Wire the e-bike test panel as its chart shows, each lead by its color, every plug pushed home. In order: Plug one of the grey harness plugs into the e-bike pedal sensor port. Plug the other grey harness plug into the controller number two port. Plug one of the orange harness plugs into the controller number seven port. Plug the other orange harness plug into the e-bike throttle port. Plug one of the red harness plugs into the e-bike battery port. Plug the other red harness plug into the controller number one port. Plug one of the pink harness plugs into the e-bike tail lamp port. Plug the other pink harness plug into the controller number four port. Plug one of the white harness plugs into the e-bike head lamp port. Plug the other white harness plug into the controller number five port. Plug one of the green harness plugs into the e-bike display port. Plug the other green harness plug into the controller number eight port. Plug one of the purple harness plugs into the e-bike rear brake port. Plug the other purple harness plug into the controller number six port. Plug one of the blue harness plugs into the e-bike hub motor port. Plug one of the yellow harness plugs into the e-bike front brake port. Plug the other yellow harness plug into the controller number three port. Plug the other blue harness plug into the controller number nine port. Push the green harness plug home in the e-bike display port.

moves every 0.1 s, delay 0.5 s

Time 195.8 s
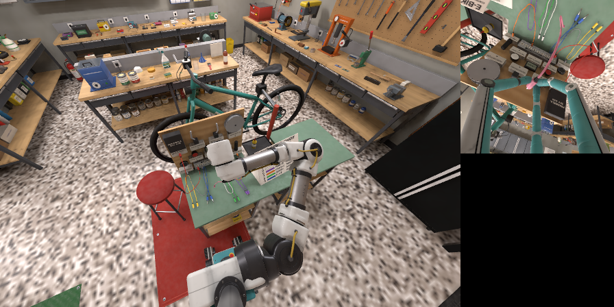C553 R478663367483583552405500469005t500481698i503501700m496501700e574628351

R466546514499498500500
R462550517498496499500
R457554520498495499500
R456556521498494499500t500514496i479489490m522489490
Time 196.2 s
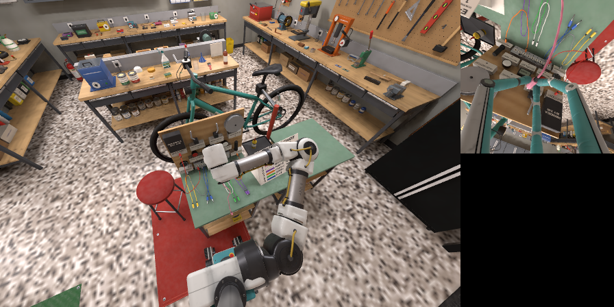C553 R470677369484585550405500469005t500480699i503501700m495501700e568632355

R459559522498494500500t500516495i476487488m525488488
R466563523498494500500t500517494i474486486m527486486
R476568525500495501500t500518494i473485485m528486485
R485572527502495501500
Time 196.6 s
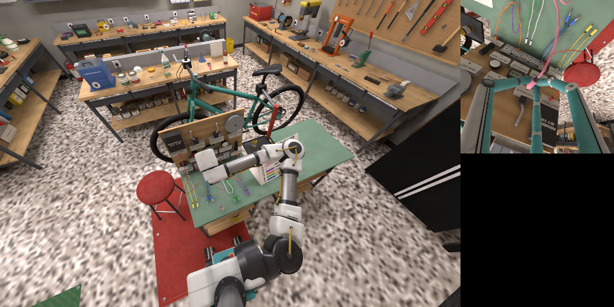C553 R458693374483586547406500466005t500480699i503501700m495501700e558641359

R489573530503495502500i473485486
R489570533503496502500
R484565537503497502500
R480558539502498501500
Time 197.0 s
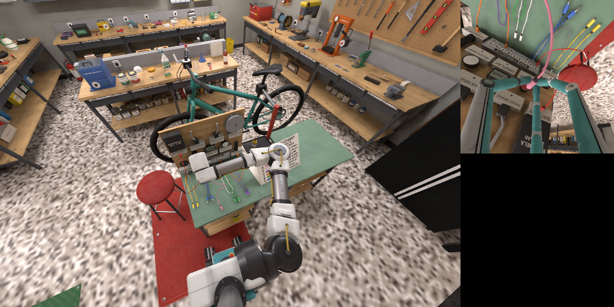C553 R447714381481588544408500460005t500481698i503501700m496501700e550653362

R478547538
R479535536501499500500e486511499
R481523534
R484516531
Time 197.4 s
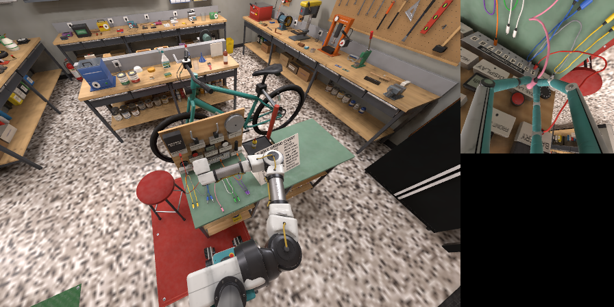C553 R443737392477586546410500456005t500481698i503501700m496501700e548668361

R486511528
R488508523t500512497i480489490m521490490
R492505516
hold
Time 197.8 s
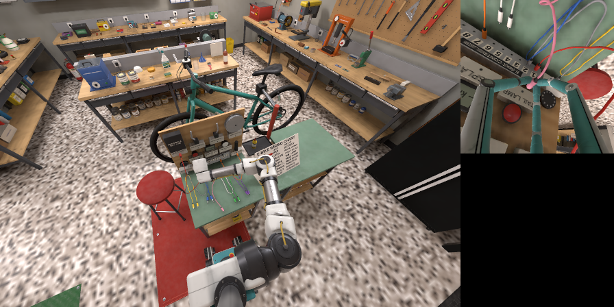C553 R435751405477586546411500455005t500481698i503501700m496501700e540674361

hold
hold
hold
R497503505499499499500t500515496i478488489m523488489
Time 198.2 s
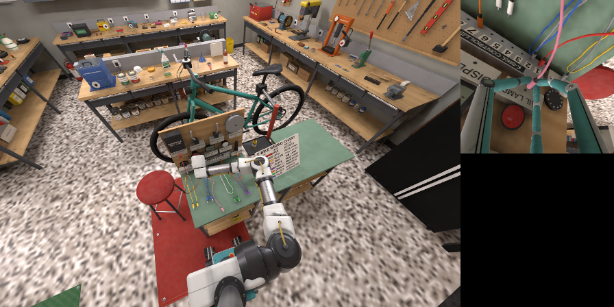C553 R432753412476585546411500454005t500481698i503501700m495501700e535676360

R496503508497498499500t500516495i476487488m525487488
R495502510i476487487m526487487
R495502509t500516495
R495502508
R495502508
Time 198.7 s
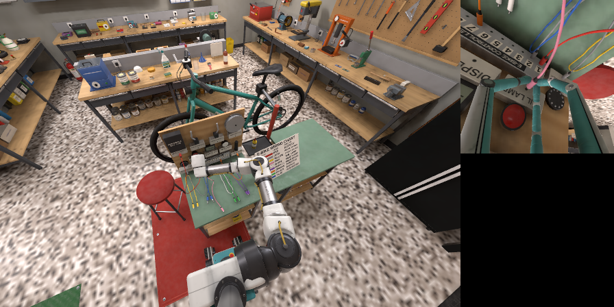C553 R432753412476585547411500454005t500481699i503501700m495501700e535676360

R496502509i475487487
R496501509t500519494i472485485m528485485
R496501509t500521493i469483483m531483483
Rt500523492i466482481m533482481
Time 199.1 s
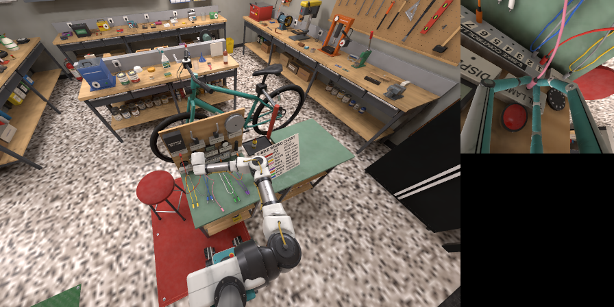C553 R432753414476587544412500453005t500481698i503501700m496501700e533675360

R497501505
R497501503
Ri466482480
hold
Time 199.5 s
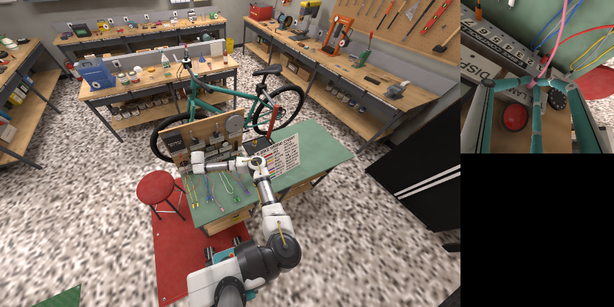C553 R431753416476587544412500453004t500481698i504501700m497501700e531675361

hold
Rt500527490i461480477m537479477
R496501503t500528489i460479475m538479476
R495501505
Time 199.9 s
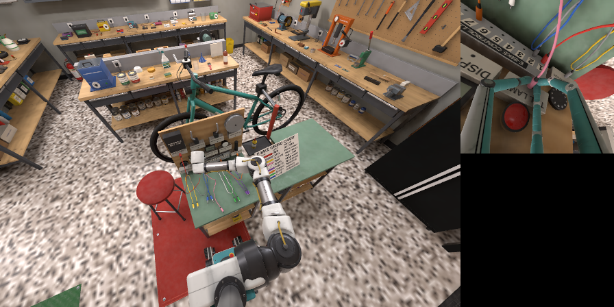C553 R431753416476587544412500453004t500481698i504500700m497501700e531675360

R495501507
R495500509
R494500511
R493500512
R493500513
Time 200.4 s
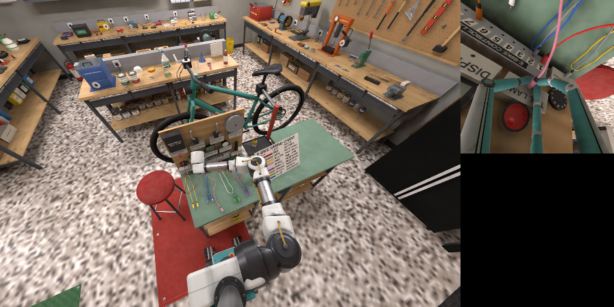C553 R431753416476587544412500453004t500482698i504501700m497501700e531675360

hold
hold
hold
hold
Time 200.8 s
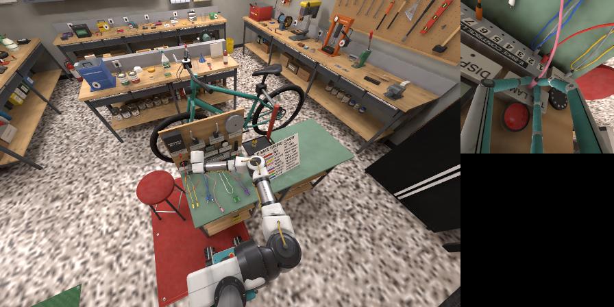C553 R430753417477587543412500453003t500482697i504501700m498502700e529675361

R495501506
R496501504
hold
R496501504
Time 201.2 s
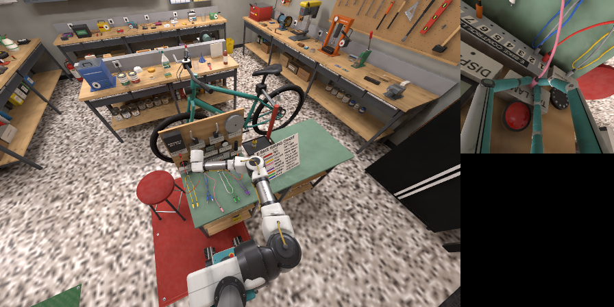C553 R429753418477587543412500453003t500482697i504501700m498502700e528675361

Rm538478476
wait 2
Rt500489500i501502499m497502500
Rt500490500
Rt500489500
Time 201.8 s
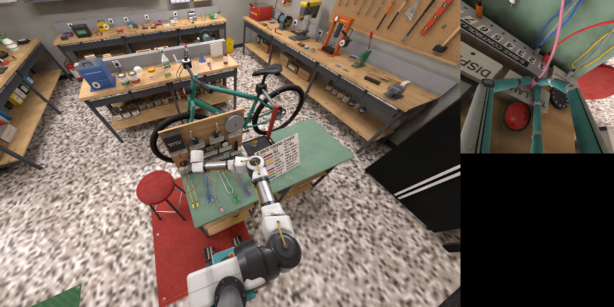C553 R430753418477587544412500453003t500482697i504501700m498501700e529675360

Rt500496500m495502500
Rt500502500m492503500
Rt500505500m489503500
Rm487503502
Rm484504504
Rm486502504
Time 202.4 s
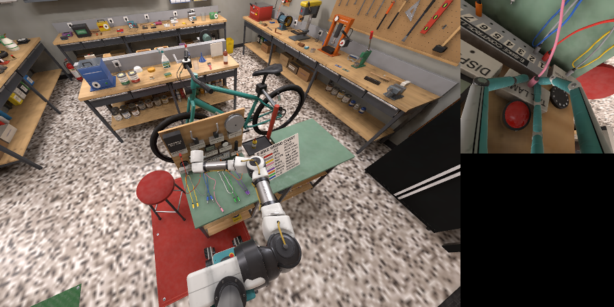C553 R430753418476587544412500453014t500471697i508503700m498502699e530675360

Rm487500504
Rm489499504
Rm490498504
hold
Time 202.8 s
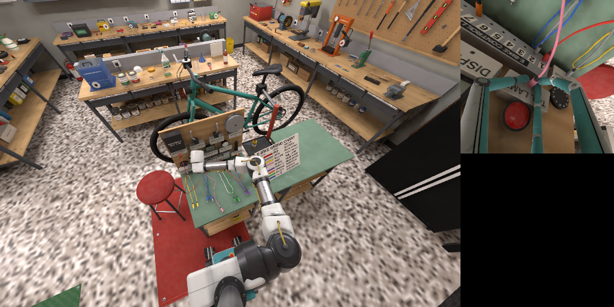C553 R430753418476586544412500453012t500475697i507503700m496503698e530676360

Rm490499502
R498499503m491499501
R499494499e512485504
R502487491e520484504
R507482480e525482505
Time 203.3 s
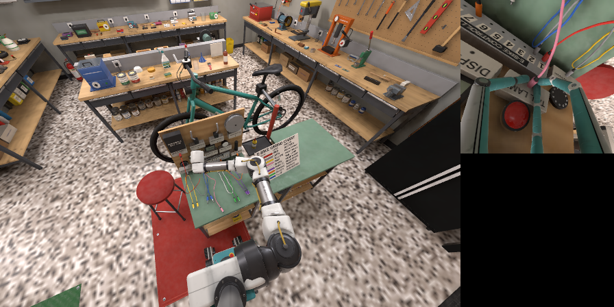C553 R430753418476586544412500452012t500475697i506503700m494502701e530676360

R513483466498502500500m496500501
R519484456497504500500t500498501
R523488449494510502500t500497502
R526492444490518504500t500497502
R527498443484529505500e527499499
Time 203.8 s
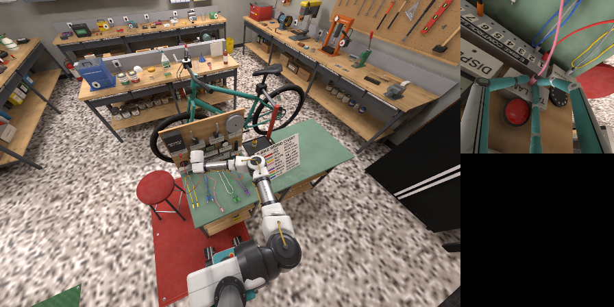C553 R431749414476586544412500453017t500475697i505503700m486501702e533673361

R527504447480540507500e520504498
R526510453477549506500e513508498
R525516459477554505500
R525520464478557503500t500499500
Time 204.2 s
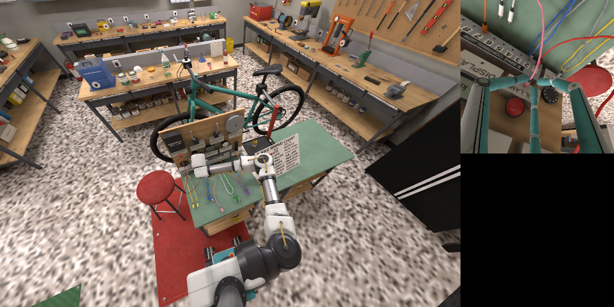C553 R438744400478588543409496459020t500473699i505503700m485501702e543671361

R526523467480558500500
R526525469483559497500e507518495
R526526469485559495500
R525526469487559492500
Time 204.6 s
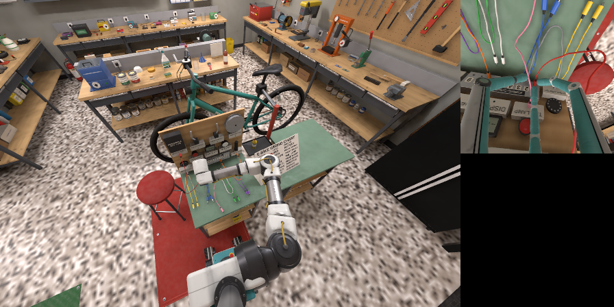C553 R448746381487594530402484507020t500472699i505503700m485501702e547675361

R525526469489559490500
R525527469492558487500
R525528469494558484500e506512495
R524529469496558481500e505504498
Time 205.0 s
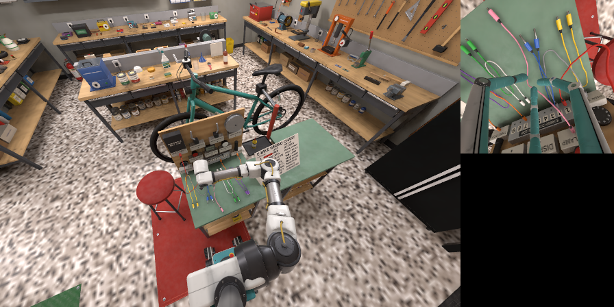C553 R460754367503599510436494576021t500471699i505503700m485501702e547682359

R524530471498557479500e504504498
R522531473500553478500e503508497
R520530476501548478500e502502499
R515525481502539481500e502499500
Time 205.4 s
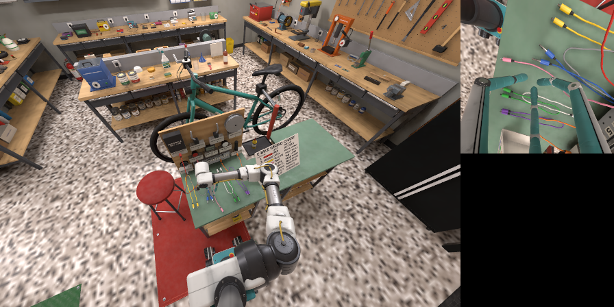C553 R469762356515599494491508599021t500471699i505503700m485501702e547690356

R510519487502528485500e503499500
R506513492501517490500
hold
R500503500500503498500
